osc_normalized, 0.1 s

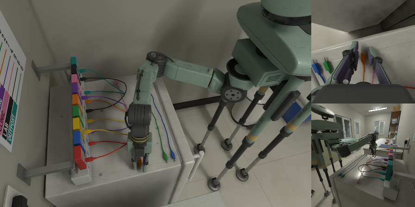R 700 209 37, 7 26 -96, 97 -25 0, 22. Base. Camera 761 526 821, -20 -59 -78, -96 26 5

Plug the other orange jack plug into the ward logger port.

[-0.011, -0.049, -0.022, 0.000, 0.000, 0.000, 0.63, 0.000, 0.000, 0.000]
